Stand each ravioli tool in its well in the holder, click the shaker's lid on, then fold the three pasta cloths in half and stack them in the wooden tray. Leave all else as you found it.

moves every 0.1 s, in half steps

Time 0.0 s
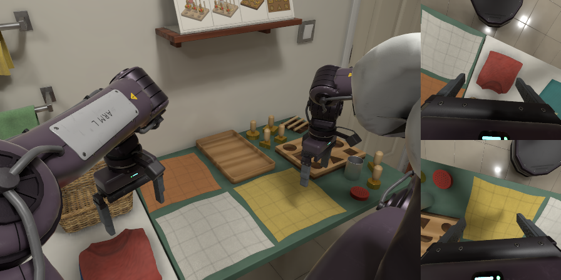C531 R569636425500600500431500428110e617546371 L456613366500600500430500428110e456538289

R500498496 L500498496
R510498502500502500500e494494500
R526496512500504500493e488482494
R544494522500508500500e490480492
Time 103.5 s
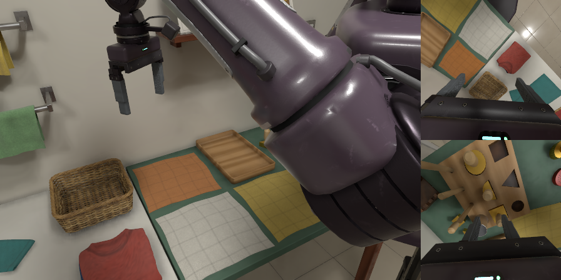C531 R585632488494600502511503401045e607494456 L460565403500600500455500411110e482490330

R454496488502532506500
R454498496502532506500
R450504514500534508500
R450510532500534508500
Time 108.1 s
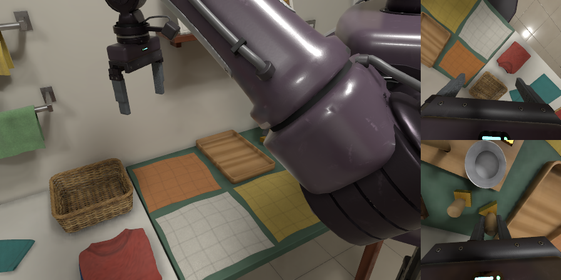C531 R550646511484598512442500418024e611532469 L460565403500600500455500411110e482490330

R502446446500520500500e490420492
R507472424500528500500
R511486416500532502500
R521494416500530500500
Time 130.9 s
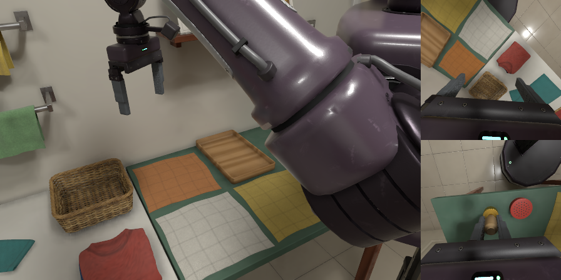C531 R627654444500600500411500454024e615511462 L460565403500600500455500411110e482490330

R490446506
R478440508
R456454514
R438478520
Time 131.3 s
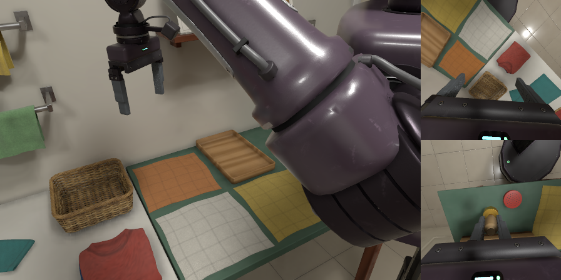C531 R621642447500600500411500454024e611498456 L460565403500600500455500411110e482490330

R432492524
R430496526
R430498524e492498502
R430498524
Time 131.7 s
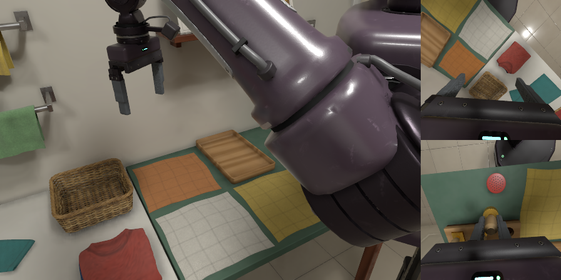C531 R606641453500600500411500454024e610496455 L460565403500600500455500411110e482490330

R432496528
R434498536
R440500544
R450504546
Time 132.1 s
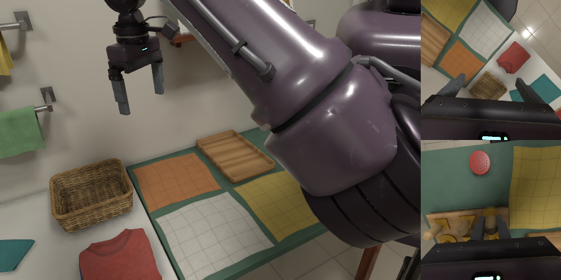C531 R591641461500600500411500454024e610498457 L460565403500600500455500411110e482490330

R470516532
R486526514
R496516502
R500504498
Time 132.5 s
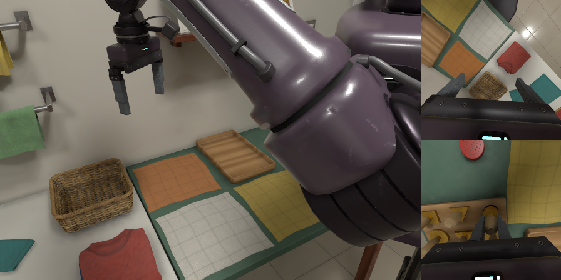C531 R586645466500600500411500454024e611504460 L460565403500600500455500411110e482490330

hold
hold
hold
hold
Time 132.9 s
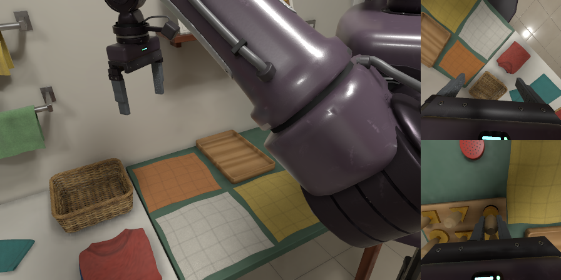C531 R586645466500600500411500454024e611504460 L460565403500600500455500411110e482490330

hold
R500500496
R500502496
R502506498
